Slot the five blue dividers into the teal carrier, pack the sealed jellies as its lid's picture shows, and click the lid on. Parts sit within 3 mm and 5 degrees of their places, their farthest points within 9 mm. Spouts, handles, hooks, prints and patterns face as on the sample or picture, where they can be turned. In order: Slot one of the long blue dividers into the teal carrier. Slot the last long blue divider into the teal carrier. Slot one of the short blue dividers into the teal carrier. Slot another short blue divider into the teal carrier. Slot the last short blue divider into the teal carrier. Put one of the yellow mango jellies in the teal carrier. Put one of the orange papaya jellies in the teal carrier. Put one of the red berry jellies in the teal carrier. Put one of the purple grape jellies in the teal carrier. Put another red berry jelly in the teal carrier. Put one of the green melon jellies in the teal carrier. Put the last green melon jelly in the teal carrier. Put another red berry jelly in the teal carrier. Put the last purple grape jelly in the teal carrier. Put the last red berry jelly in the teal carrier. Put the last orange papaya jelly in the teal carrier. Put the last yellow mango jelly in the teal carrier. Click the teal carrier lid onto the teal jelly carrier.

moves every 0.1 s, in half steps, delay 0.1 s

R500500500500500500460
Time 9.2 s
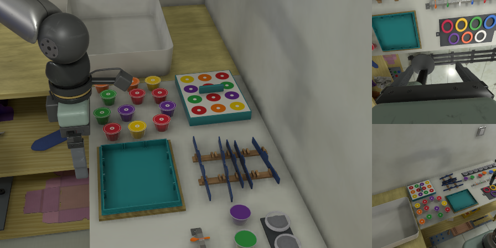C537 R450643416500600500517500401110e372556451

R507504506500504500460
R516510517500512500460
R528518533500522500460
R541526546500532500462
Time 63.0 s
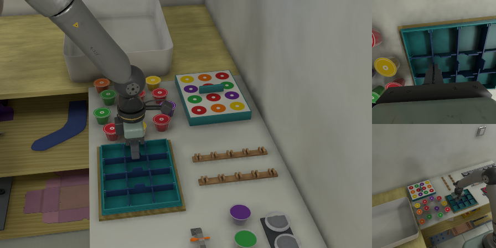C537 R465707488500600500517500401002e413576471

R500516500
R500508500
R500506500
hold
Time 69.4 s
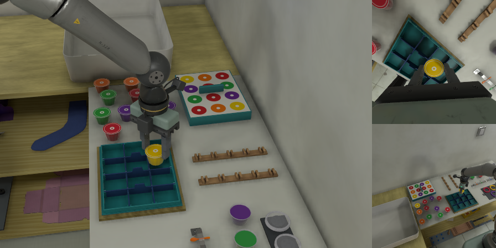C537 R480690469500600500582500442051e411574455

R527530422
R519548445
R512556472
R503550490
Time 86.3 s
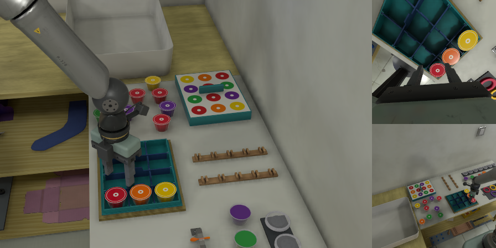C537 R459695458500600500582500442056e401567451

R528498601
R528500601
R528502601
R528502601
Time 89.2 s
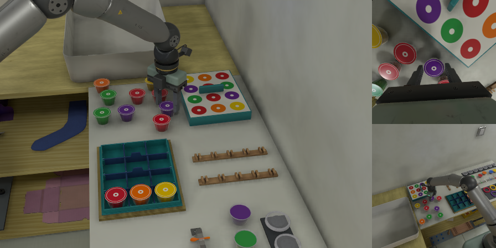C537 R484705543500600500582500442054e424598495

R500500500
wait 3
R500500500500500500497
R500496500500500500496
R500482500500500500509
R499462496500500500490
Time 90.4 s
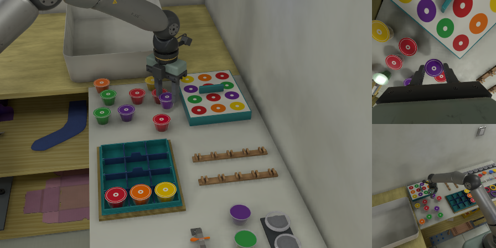C537 R484691537500600500582500442047e420589489

hold
hold
hold
R500500500
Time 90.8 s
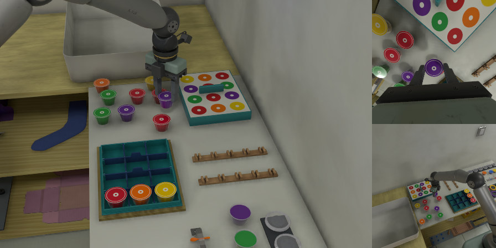C537 R484691535500600500582500442047e419588488

hold
R499500489
R499500473
R500498446
R501498421
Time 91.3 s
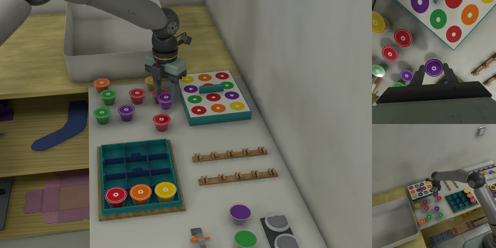C537 R484691532500600500582500442047e419587487

R500496402
R499498396
R500498394
R500498394
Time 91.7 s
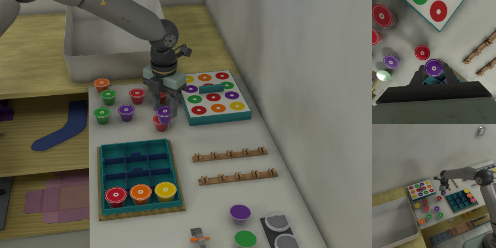C537 R484690512500600500582500442047e417582476

R497498396
R499498396
R499500396
R499506398
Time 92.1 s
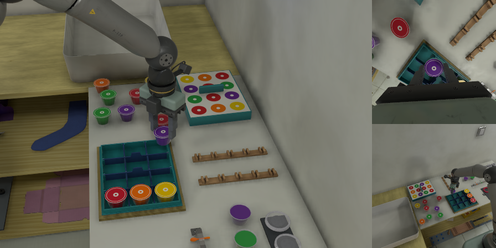C537 R483690489500600500582500442047e415577465

R498522415
R500542438
R499554465
R500554485
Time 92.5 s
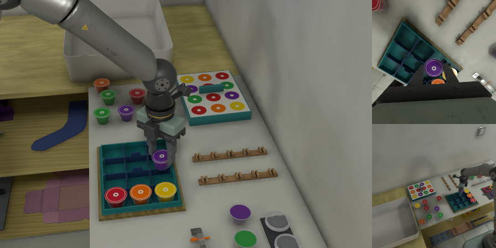C537 R483697469500600500582500442047e417579456

R501542498
R501524502
R499510502
hold
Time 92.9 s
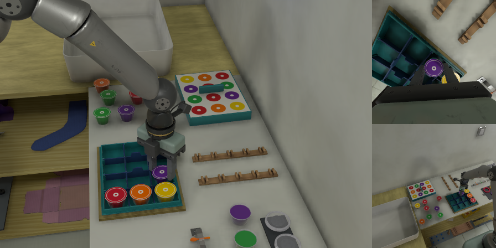C537 R483704469500600500582500442047e420582456

R500502500
hold
R500502500500500500510
R500502500500500500508
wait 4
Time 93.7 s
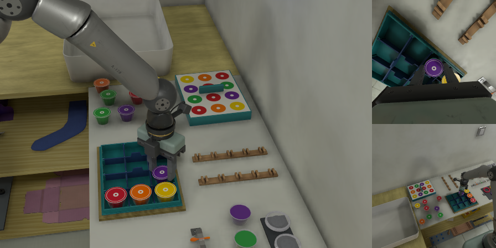C537 R483704469500600500582500442055e420582456

hold
R500488500
R499470502
R499458527
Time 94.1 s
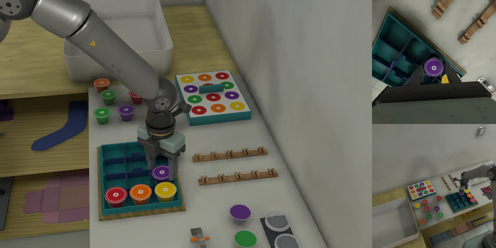C537 R483703469500600500582500442055e420582456

R498456562
R496468592
R494486606
R495496611
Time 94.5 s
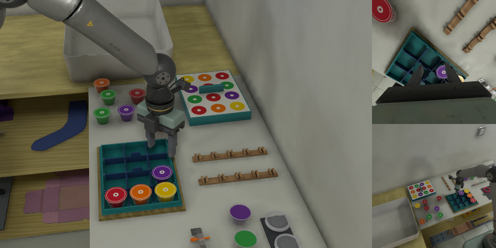C537 R482695487500600500582500442055e416578465

R494500612
R492502612
R495502611
R494506604
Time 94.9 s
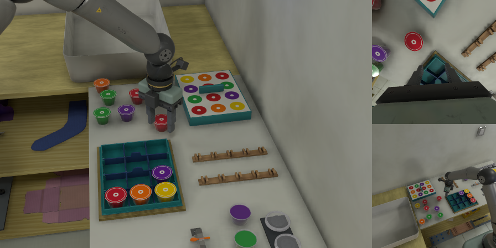C537 R481695508500600500582500442055e417581474

R495516596
R497522565
R498524531
R500518508
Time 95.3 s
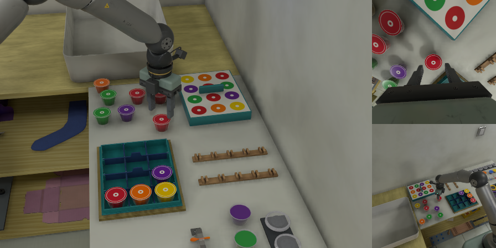C537 R480698526500600500582500442055e419586484

hold
hold
R501512498
R501522498
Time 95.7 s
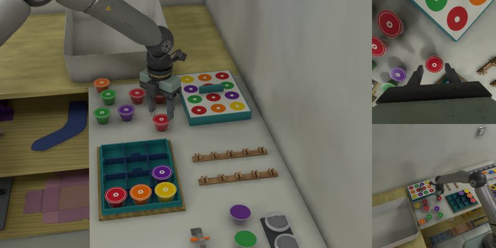C537 R480700526500600500582500442055e420587485

R501524498
R500520500
hold
R502504501
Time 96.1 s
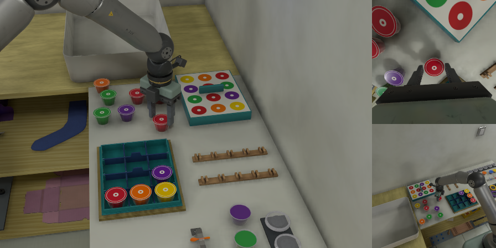C537 R480705526500600500582500442055e422590486

hold
hold
R500500500502500501497
R500500500502500501496
hold
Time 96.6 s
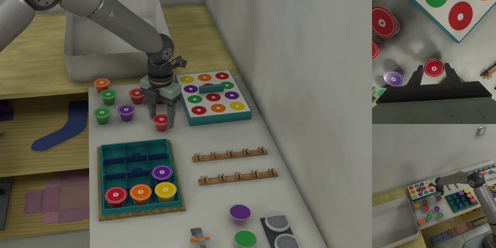C537 R480705526500600501582501442052e422590486

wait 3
R500500500500500500497
R500496500500500500508
R500482500
R499464498
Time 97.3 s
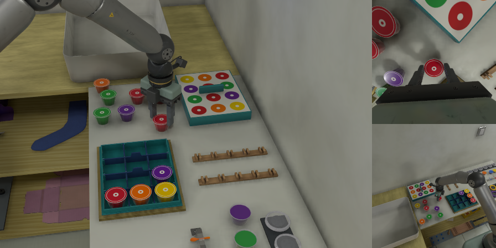C537 R480704526500600501582501442051e421589485

R496440482
R492426461
R486444430
R483472404
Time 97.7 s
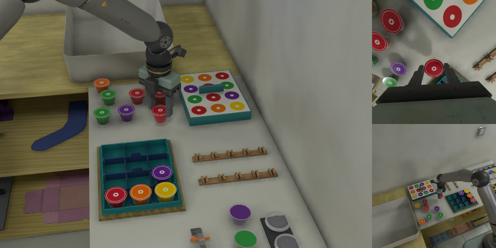C537 R480693522500600501582500442051e417583481

R479490393
R478496390
R478500390
R480500391498500499500
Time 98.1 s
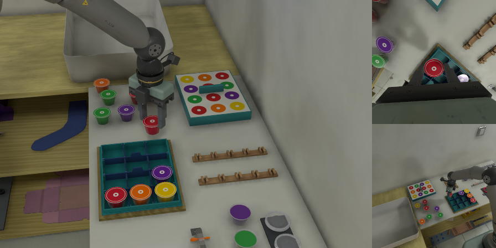C537 R475689499500600501582501442051e411574469

R478502390
R479508395
R483526408
R488544430
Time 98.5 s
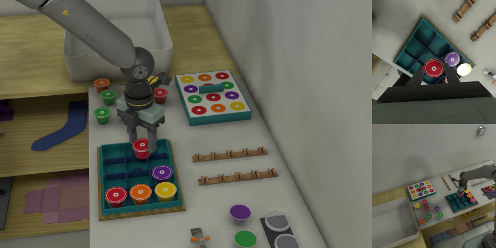C537 R471690476500600501582500442051e406570459

R493556463
R497556489
R500540500
R500522500
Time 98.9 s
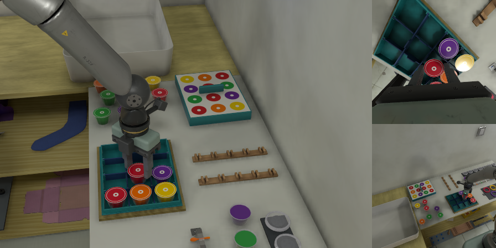C537 R469701466500600500582500442051e411574455

R500508500
hold
hold
R500500500500500500510
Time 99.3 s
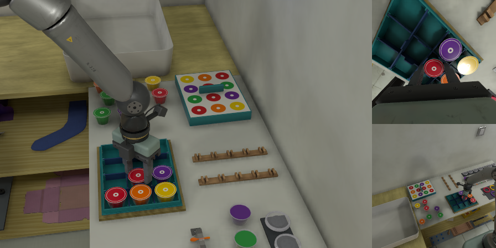C537 R469704466500600500582500442051e412575456

R500500500500500500505
hold
hold
R500492500
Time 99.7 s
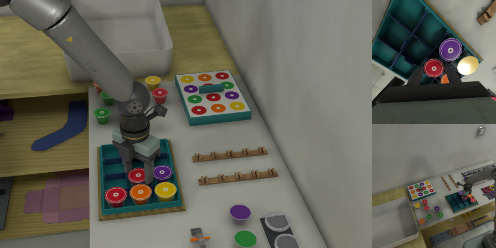C537 R469704466500600500582500442056e412575456

R500478500
R493464517
R480456544
R467462570
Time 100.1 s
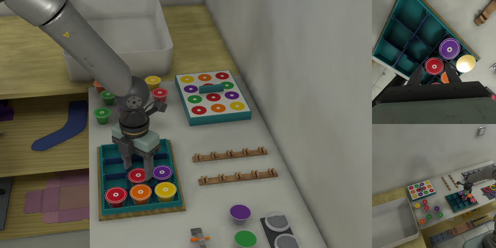C537 R468700467500600500582500442056e409573456

R458480584
R456494592
R453500595
R453500595
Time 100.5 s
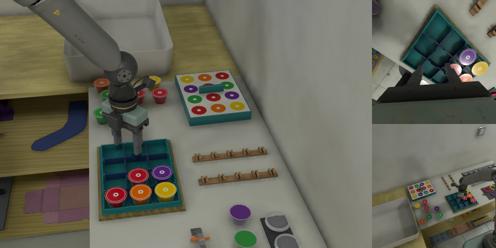C537 R460695485500600500582500442056e403568464

R454500593
R456500594
R455500596
R456500594
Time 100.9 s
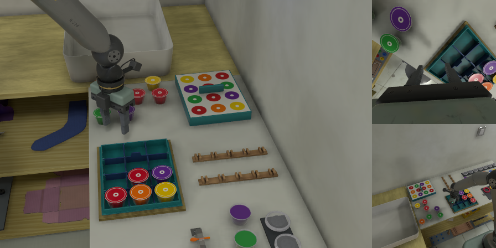C537 R448695508500600500582500442056e399568476

R454502593
R457508588
R462516579
R472520557
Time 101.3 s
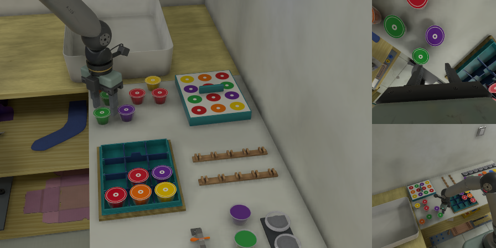C537 R440695526500600500582500442056e397569483

R486522529
R495518509
hold
R500502500
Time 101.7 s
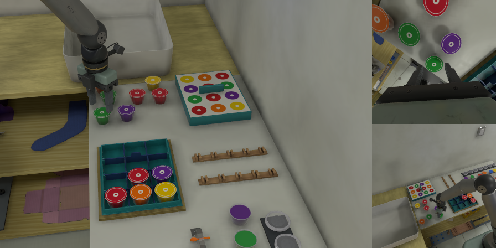C537 R436700534500600500582500442056e398572489

hold
hold
R500512500
R501524498
R501526498
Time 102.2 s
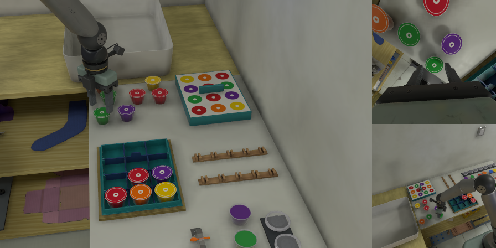C537 R436702534500600500582500442056e400573490

R500520500
hold
R500502500
hold
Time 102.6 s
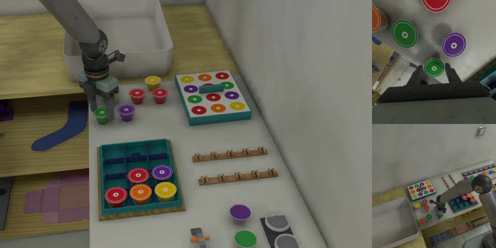C537 R436705534500600500582500442056e401574492

hold
R500500500499500502497
R500500500499500502496
hold
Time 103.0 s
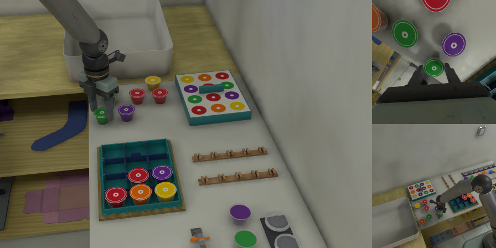C537 R436705534499600500582500442052e401574491

R500500500500500500497
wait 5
R500498500
R500482500
R501464498
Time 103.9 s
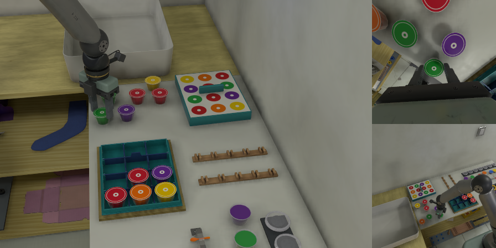C537 R436704534499600500582500442050e401574491

R505440483
R510426463
R516444432
R523474407500500500500
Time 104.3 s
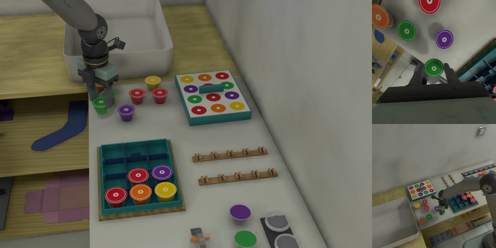C537 R438691528500600500582500442050e395568484

R529492394
R528496391
R527500393
R527500393
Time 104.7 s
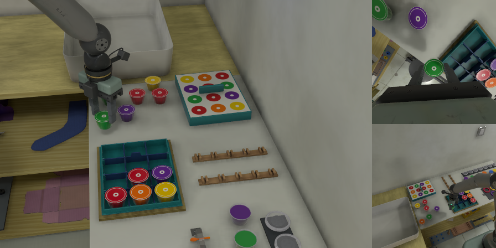C537 R444690502499600500582501442050e392564470

R529500394
R527500393
R527502393
R528506398
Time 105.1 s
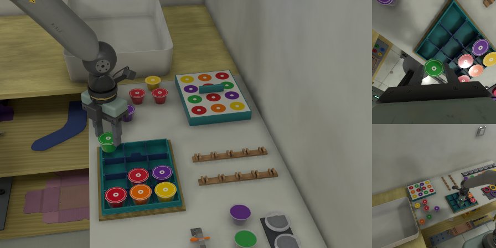C537 R449690481499600500582501442050e393563463

R524526411
R518546432
R510556463
R503554488
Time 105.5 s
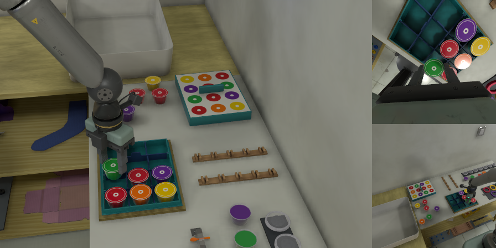C537 R454697464499600500582501442050e398566456

R498540499
R499522502
R499508502
hold
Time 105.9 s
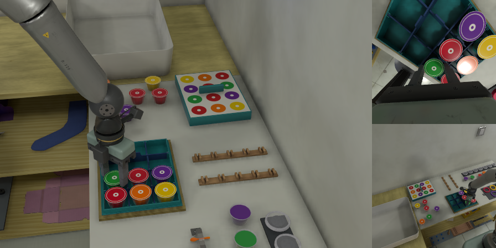C537 R454704463499600500582501442050e405570456

hold
R500502500500500500506
hold
hold
hold
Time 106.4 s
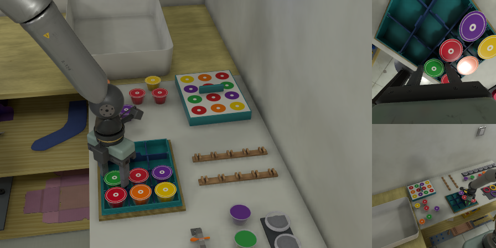C537 R454704463499600500582500442056e405570456

R500492500
R500476500
R498464516
R492456545
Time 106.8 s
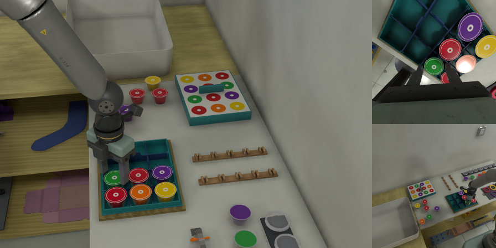C537 R454701464500600500582500442056e404569456

R488462574
R484478591
R483494599
R483500601
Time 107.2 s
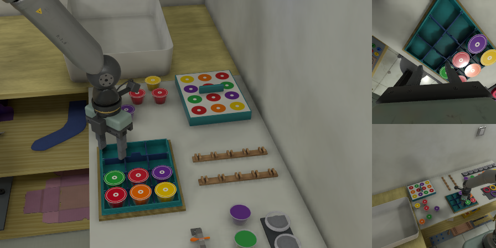C537 R451695481500600500582500442056e397565462

R481500601
R481500601
R482500603
R483500601
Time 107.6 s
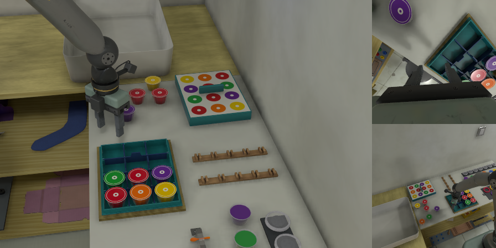C537 R447695503500600500582500442056e397566472

R481500601
R481500601
R481500601
R483500601
